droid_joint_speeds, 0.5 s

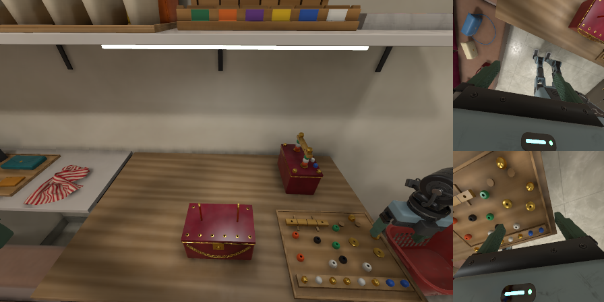R joints 11 83 -6 105 -100 81 -149, 358 -529 900, -1 0 -100, -27 -96 1, 102. L joints 132 69 -75 130 -56 112 -111, 289 301 1205, 0 0 -100, 0 -100 0, 110. Torso joints 475. Base. Head -7 37. Camera 152 -10 1409, 79 -10 -60, -12 -99 0

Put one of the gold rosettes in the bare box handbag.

[0.05, -0.20, -0.16, -0.14, -0.20, -0.10, -0.06, 0.68, 0.00, 0.00, 0.00, 0.00, 0.00, 0.00, 0.00, 0.00, 0.000, 0.000, 0.000, 0.000, 0.00, 0.00]
